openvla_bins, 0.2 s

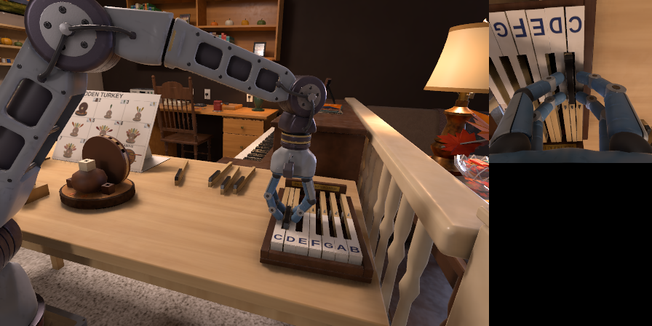R 98 107 595, -4 95 31, -96 -12 25, 17, tips 18 -17 146, 18 16 147, -18 16 146, -18 -16 146. Camera 344, 3 -95 -31

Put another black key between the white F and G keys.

128 123 127 128 128 128 46 128 125 128 128 131 128 128 130 128 128 125 128
